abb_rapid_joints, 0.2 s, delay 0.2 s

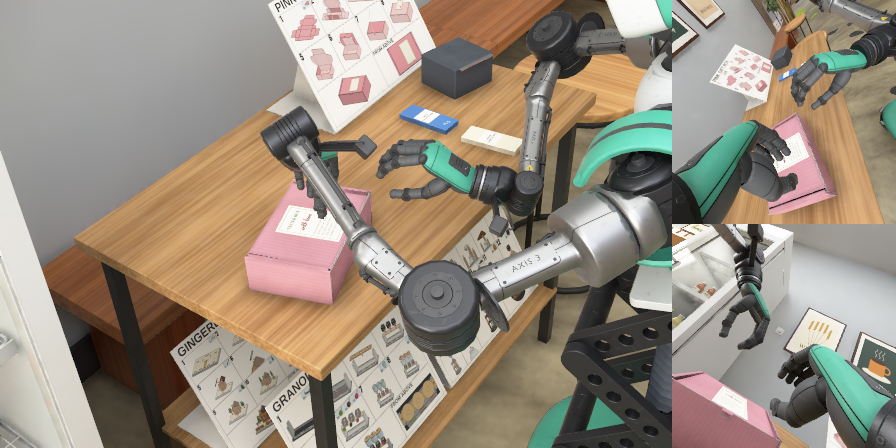R joints 80 27 -113 119 -43 -92 108, 490 39 153, 88 19 -44, 43 9 90, 31, tips 15 24 124, 21 70 125, 4 70 125, -13 70 122, -27 72 109. L joints 74 48 -51 91 96 -79 -40, 548 167 185, 1 0 -100, -25 97 0, 27, tips 15 -26 124, 21 -68 126, 4 -67 125, -12 -68 121, -28 -70 109. Torso joints 206. Base. Camera -15 1165 1040, 38 -69 -62, -90 -44 -6
T_ROB_R: MoveAbsJ [80.2,26.9,-113.3,119.0,-43.4,-92.5,107.8], vmax, fine, tool0;
T_ROB_R: g_MoveTo 30.7;
T_ROB_R: Set_thumb [15.2,24.1,124.0];
T_ROB_R: Set_index [21.2,69.7,125.3];
T_ROB_R: Set_middle [3.6,69.9,125.1];
T_ROB_R: Set_ring [-12.7,70.5,121.9];
T_ROB_R: Set_little [-27.1,72.3,109.1];
T_ROB_L: MoveAbsJ [74.1,48.4,-51.4,90.9,96.2,-79.2,-40.1], vmax, fine, tool0;
T_ROB_L: g_MoveTo 26.8;
T_ROB_L: Set_thumb [15.3,-25.7,124.4];
T_ROB_L: Set_index [20.9,-67.6,125.8];
T_ROB_L: Set_middle [4.0,-67.5,125.4];
T_ROB_L: Set_ring [-12.2,-68.3,121.3];
T_ROB_L: Set_little [-28.0,-70.3,109.4];
Set_torso [206.2];
Set_base [0.0,0.0,0.0];

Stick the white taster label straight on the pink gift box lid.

T_ROB_R: MoveAbsJ [81.8,32.0,-113.5,126.1,-43.8,-93.3,105.8], vmax, fine, tool0;
T_ROB_R: g_MoveTo 42.1;
T_ROB_R: Set_thumb [15.1,17.6,124.0];
T_ROB_R: Set_index [21.2,76.4,125.3];
T_ROB_R: Set_middle [3.6,76.1,125.1];
T_ROB_R: Set_ring [-12.7,76.2,121.9];
T_ROB_R: Set_little [-27.1,79.0,109.1];
T_ROB_L: MoveAbsJ [75.0,52.4,-51.2,97.1,98.6,-79.4,-36.6], vmax, fine, tool0;
T_ROB_L: g_MoveTo 35.4;
T_ROB_L: Set_thumb [15.2,-20.4,124.4];
T_ROB_L: Set_index [21.0,-73.1,125.8];
T_ROB_L: Set_middle [4.0,-72.7,125.4];
T_ROB_L: Set_ring [-12.2,-73.7,121.4];
T_ROB_L: Set_little [-27.3,-75.6,109.4];
Set_base [0.0,-0.2,0.0];
